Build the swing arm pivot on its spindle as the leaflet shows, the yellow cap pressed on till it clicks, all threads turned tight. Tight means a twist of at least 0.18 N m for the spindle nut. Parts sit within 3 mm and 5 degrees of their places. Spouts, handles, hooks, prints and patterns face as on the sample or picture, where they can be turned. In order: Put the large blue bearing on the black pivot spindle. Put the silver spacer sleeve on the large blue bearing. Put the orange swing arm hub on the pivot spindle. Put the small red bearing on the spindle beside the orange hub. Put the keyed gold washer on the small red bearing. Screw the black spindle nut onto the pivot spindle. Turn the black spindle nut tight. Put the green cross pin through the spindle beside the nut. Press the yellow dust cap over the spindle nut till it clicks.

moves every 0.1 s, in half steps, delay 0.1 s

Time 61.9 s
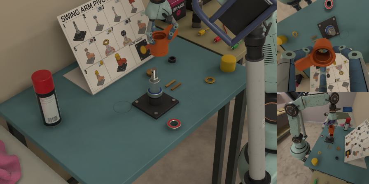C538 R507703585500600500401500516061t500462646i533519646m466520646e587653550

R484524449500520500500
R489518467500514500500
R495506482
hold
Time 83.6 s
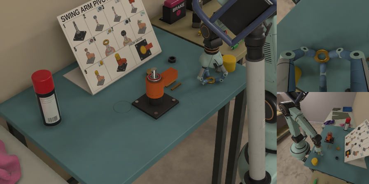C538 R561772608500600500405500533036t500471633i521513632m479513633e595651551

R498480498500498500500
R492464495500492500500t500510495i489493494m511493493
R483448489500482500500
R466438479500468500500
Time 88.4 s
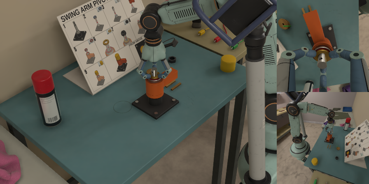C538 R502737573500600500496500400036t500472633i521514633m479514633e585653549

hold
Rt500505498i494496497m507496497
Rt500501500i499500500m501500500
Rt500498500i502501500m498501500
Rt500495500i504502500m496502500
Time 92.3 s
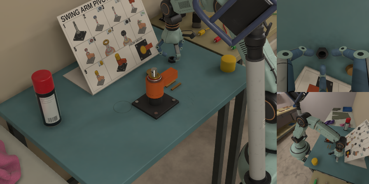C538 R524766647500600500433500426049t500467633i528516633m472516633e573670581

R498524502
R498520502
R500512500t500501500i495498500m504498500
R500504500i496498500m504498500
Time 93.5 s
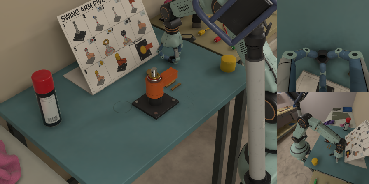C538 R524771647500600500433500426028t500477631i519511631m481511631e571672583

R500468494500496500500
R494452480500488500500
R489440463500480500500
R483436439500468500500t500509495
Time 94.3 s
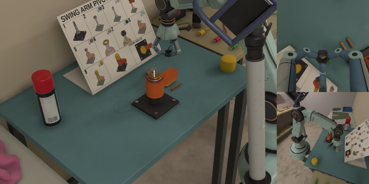C538 R518748626500600500467500406028t500477632i519511631m481511631e577661568

R472428400498444500500
R472426400498444500500
R472428400498446500500
R472440398498446500500
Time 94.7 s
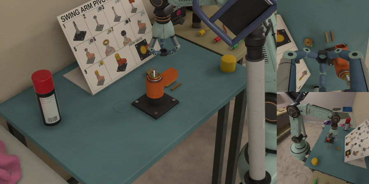C538 R511730601500600501513501401028t500477632i519511631m481511631e585654554

R470454398498446498500
R473476406498452498500
R476494418498458500500i488492492
R481504439498468500500
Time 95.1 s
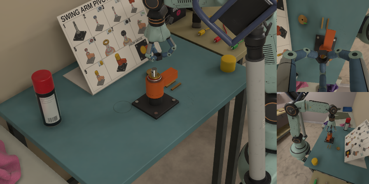C538 R506724582501600501545500411028t500477632i519511631m481511631e587653550

R487506459498480500500
R492504479498490500500
hold
R500500500
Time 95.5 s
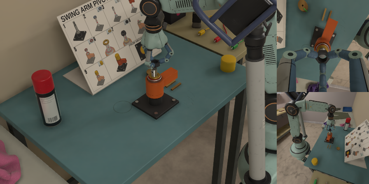C538 R503725574501600500557500418028t500477632i519510631m481511631e587653549

hold
hold
R498504498
R498506496
R498506494
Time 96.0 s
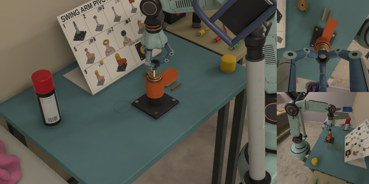C538 R503725574500600500556500417028t500477632i519510631m481511631e587653549

R498508494
R498508496
R498506496m512492493
R498506496
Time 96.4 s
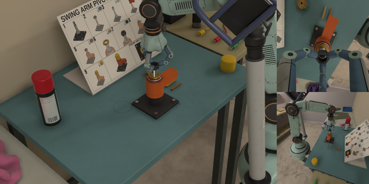C538 R503727573500600500556500417028t500477632i519510631m481511631e586653549

R498508496
R498508498
R500508500
R502510502
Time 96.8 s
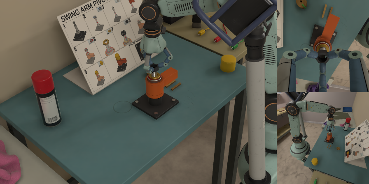C538 R502728572500600500556500417028t500477632i519510631m481510632e586653549

R500510502
R500510500
R500510500
R500510500
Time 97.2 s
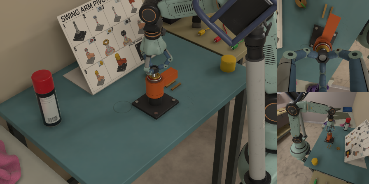C538 R502731573500600500556500417028t500477632i519510631m481510632e586653549

R500510500
R500510500
R500510500
R500510500
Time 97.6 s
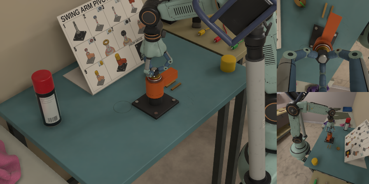C538 R502733573500600500556500417028t500477632i519510631m481510632e585653549

R500510500
hold
R500500500
hold
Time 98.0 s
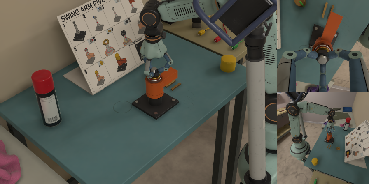C538 R502734573500600500556500417028t500477631i519511632m481511632e585653549

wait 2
Rm512491491
hold
R500500500500516500500
R500500500500560500500
R500502500500594502500
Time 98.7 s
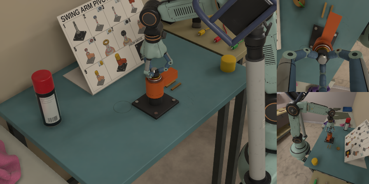C538 R502734573500600500552500415028t500477631i519511632m481511632e585653549

R500502500500606502500
R500502500500610500500
R500502500498610500500
R500500500498610500500
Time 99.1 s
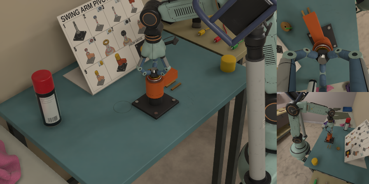C538 R502734573500600501479501402028t500477631i519511632m481511632e585653549

R500500500500610500500
R500500500500610502500
R502500500500610502500
R502500500500610502500
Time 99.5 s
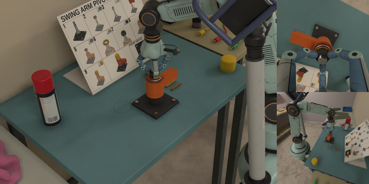C538 R502734573500600500414500449028t500477631i519510632m481511632e585653549

R502500500500610500500t500508497i489491492
R502500500500610500500
R502500500500610502500
R502500500502610502500
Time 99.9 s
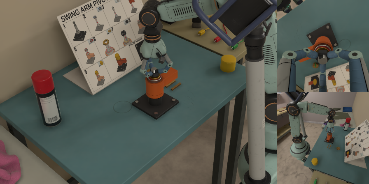C538 R502734573501600500405501530028t500477631i519510632m481511632e585653549

R502500500502610502500
R502500498502610502500
R502500498500610502500
R500500498500608502500
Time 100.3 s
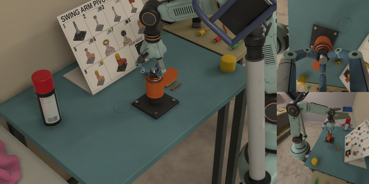C538 R502734573500600500458500591028t500477631i519510632m481511632e585653549

R500500498502610500500
R500500498502610500500
R500500498502610502500
R500500498502610502500
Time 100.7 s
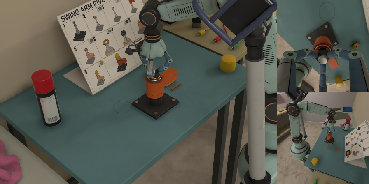C538 R502734573500600500538500592028t500477631i519510632m481511632e585653549

R500500498502610500500
R500500498500604500500
R500500498500586500500
R500502498502562500500t500505498i492495495m508494494
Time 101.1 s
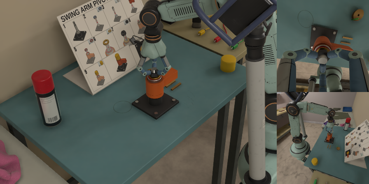C538 R502734573500600499593500536028t500477631i519510632m481511632e585653549

R500504498502532500500t500501499i498499499m501499499
Rt500498500i501501500m498501500
R500504500500498498500t500496500i503502500m496502500
R498504500500492498500t500493501i506504500m494504500
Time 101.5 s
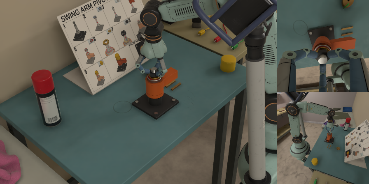C538 R502734573499600500600501507030t500476631i520510632m481511632e586653549

R498502500500490500500t500494501i506504500m494504500
R500500500500474500500t500497501m496502501
R502498500500438500500i501501501
R500500500500408500500
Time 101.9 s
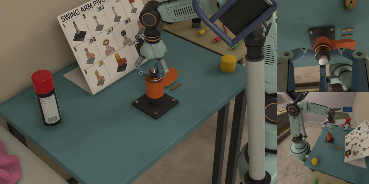C538 R502734573500600500598500518044t500469632i526514632m475515632e585653549

R500500500500398500500
R500500500500394498500
R500500500500394498500
R500500500498396500500
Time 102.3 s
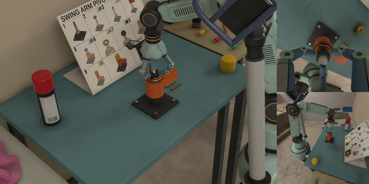C538 R502734573500600500561500580044t500470632i526514633m474515633e585653549

R500500500498396500500
R500500500500394498500
R500500500500394498500
R500500500500396500500
